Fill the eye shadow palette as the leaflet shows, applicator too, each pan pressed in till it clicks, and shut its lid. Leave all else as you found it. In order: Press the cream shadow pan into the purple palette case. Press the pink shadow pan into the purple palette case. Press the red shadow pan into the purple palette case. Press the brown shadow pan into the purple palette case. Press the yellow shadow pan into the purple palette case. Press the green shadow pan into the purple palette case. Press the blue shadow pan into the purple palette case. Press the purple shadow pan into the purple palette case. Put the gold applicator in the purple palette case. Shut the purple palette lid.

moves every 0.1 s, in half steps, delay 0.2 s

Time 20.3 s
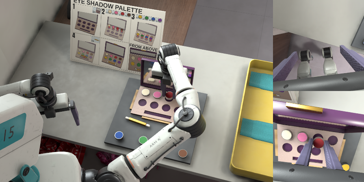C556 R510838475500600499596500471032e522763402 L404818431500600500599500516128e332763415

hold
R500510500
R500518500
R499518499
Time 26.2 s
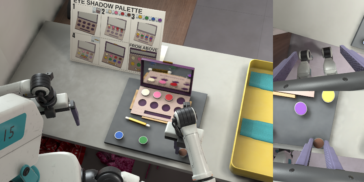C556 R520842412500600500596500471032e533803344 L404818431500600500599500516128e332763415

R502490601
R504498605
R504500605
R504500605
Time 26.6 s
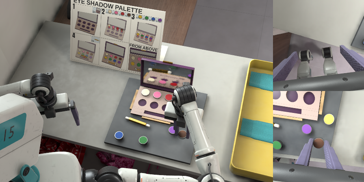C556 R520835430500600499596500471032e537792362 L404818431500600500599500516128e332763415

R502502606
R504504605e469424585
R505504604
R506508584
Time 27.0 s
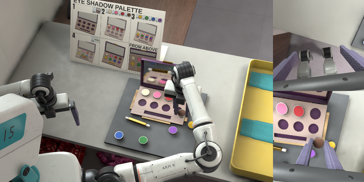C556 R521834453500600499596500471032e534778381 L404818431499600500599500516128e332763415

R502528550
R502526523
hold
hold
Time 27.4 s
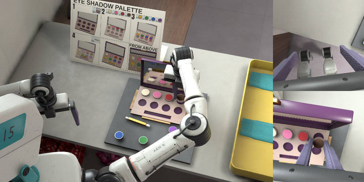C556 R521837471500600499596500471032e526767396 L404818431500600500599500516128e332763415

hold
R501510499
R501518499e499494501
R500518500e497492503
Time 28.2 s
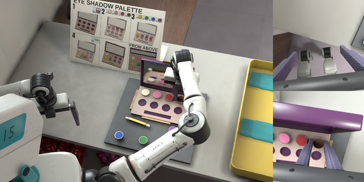C556 R522842472500600500596500471032e526766397 L404818431500600500599500516128e332763415

R501528499
R501528499
hold
hold
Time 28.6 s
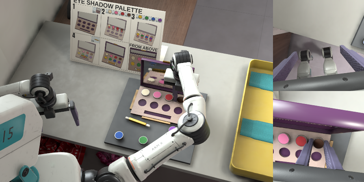C556 R521844472501600501596500471032e526766397 L404818430500600500599500516128e332763415

R501512499
R501502499499500501510
R501500499499500501509
hold
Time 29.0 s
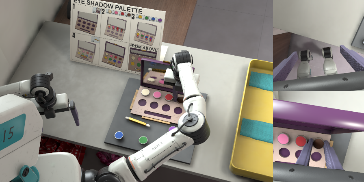C556 R522844472500600501596500471032e526766397 L404818431500600500599500516128e332763415

hold
hold
hold
R499496499
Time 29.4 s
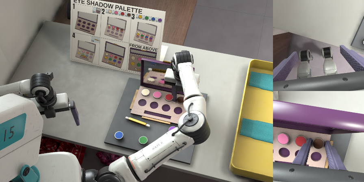C556 R522844472500600500596500471041e526766397 L404818431500600500599500516128e332763415

R499482499
R500466497500502500509
R505462485500520500500
R510470466500540500500
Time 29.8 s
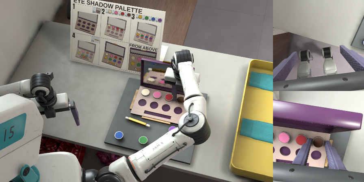C556 R522841471500600500596500471041e526766397 L404818431500600500599500516128e332763415

R513482455500554500500
R516492453500562500500
R515498451499566501500
R515502451499566501500
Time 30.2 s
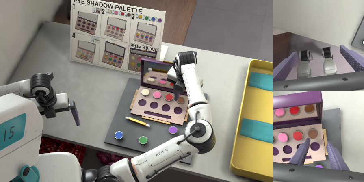C556 R524835464500600501581500442050e530766390 L404818431500600500599500516128e332763415

R515502451497566500500
R515500448497566500500
R517502450500566500500
R515508454500566500500
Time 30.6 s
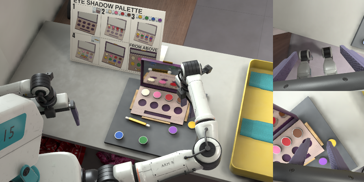C556 R527835454500600500548500412050e535776380 L404818431500600500599500516128e332763415

R512518462497558500500e503542473
R507524475497546500500
R503516486497526500500
R502504496500508500500
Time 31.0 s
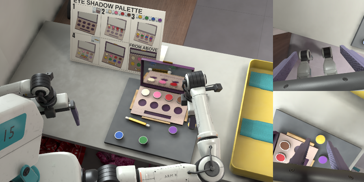C556 R530838443500600500496500400050e536790372 L404818431500600500599500516128e332763415

hold
hold
R500514503
R500528503
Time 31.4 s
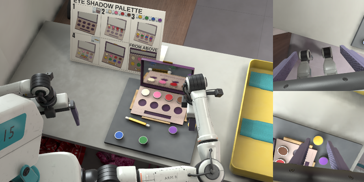C556 R531839442500600500489500401050e536792370 L404818431500600500599500516128e332763415

R501528501
R500518500500500500460
R500510500500500500460
R500502500500500500460
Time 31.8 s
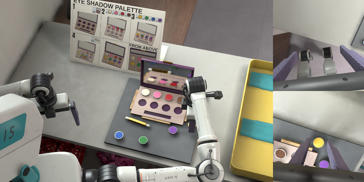C556 R531844443500600500489500401050e536793370 L404818431500600500599500516128e332763415

hold
R500500500500500500460
R500500500500500500490
R500496500500500500490
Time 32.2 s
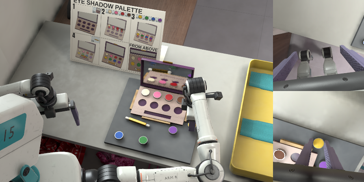C556 R531845443500600500489500401033e536793370 L404818431500600500599500516128e332763415

R499478501500500500490
R494460505500496500500
R468456518500480500500
R439462534500462500500
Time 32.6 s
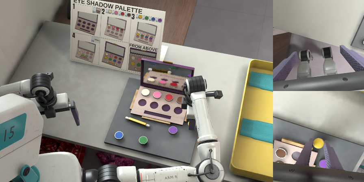C556 R531841443500600500489500401032e536792370 L404818431500600500599500516128e332763415

R423476543500446500500
R417492548501438501500
R413500550501434501500
R413502550500432503500e469434561
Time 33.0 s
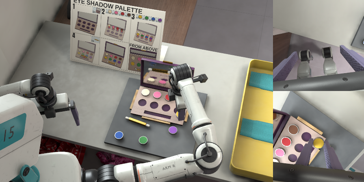C556 R517834451501600500522499402032e535779377 L404818431499600500599500516128e332763415

R413502550500434503500
R413502550501434501500
R413502550501432501500
R417506548501434501500
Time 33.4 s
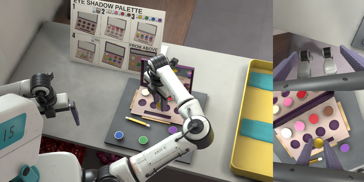C556 R498835462501600499567499426032e528763391 L404818431499600500599501516128e332763415

R440518535501442501500
R467526520501454501500
R488518508503474503500
R497506503501492501500
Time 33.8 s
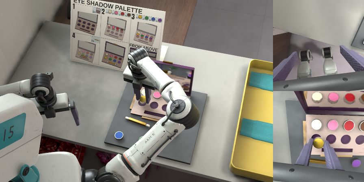C556 R482837470501600499593499464032e517756405 L404818431500600500599500516128e332763415

hold
hold
R501506499500500500500
R501514499
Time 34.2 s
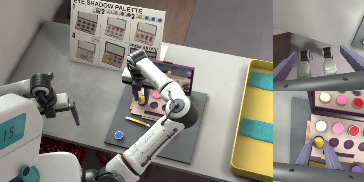C556 R481839471500600500596500471032e517757406 L404818431500600500599500516128e332763415

R500518500
R500516500e496494501
R500516500
R500516500
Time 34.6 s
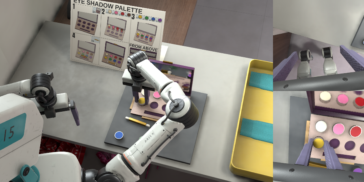C556 R481842471500600500596500471032e517758406 L404818431500600500599500516128e332763415

R500522500
R500526500
R501526499
hold
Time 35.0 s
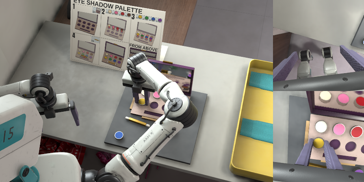C556 R481843471500600501596500471032e516757407 L404818430500600500599500516128e332763415

R501524499
hold
R500522500
R500512500
R500502500499500501510
R500500500499500501509
hold
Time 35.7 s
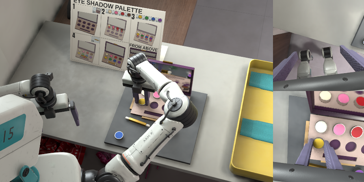C556 R481843471500600500596500471032e516757407 L404818430500600500599500516128e332763415

R500500500
R500496500
R501480499
R500464492500500500509
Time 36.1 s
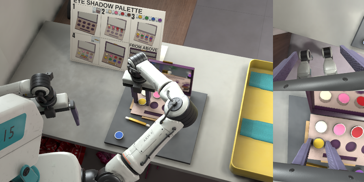C556 R481843471500600500596500471041e516757407 L404818431500600500599500516128e332763415

R500462462
R500470429
R501484412
R502496407e550538436
